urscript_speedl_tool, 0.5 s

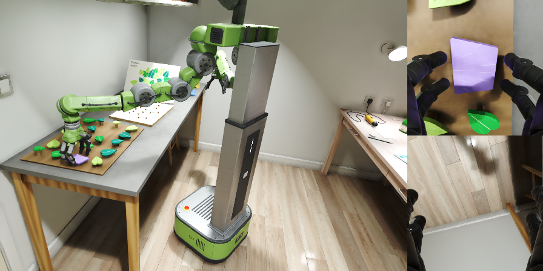R 152 578 1937, 0 100 0, -90 0 43, 126, tips 18 -74 147, 18 74 147, -18 74 147, -18 -74 147. L -516 673 996, 0 100 0, -33 0 -94, 65, tips 18 40 147, 18 -40 147, -18 -40 147, -18 40 147. Base. Camera 714, 5 45 89, 100 -10 0

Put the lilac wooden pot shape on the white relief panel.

speedl(in_tool([0.000, 0.000, 0.000, 0.00, 0.00, 0.00]), a=5) # right
rq_move(0) # right
set_thumb([0.000, 0.000, 0.000]) # right
set_index([0.000, 0.000, 0.000]) # right
set_middle([0.000, 0.000, 0.000]) # right
set_ring([0.000, 0.000, 0.000]) # right
speedl(in_tool([-0.002, 0.000, 0.016, 0.00, 0.00, 0.00]), a=5) # left
rq_move(179) # left
set_thumb([0.000, -0.016, -0.002]) # left
set_index([0.000, 0.019, -0.002]) # left
set_middle([0.000, 0.019, -0.002]) # left
set_ring([0.000, -0.018, -0.002]) # left
set_base([0.000, 0.000, 0.000])
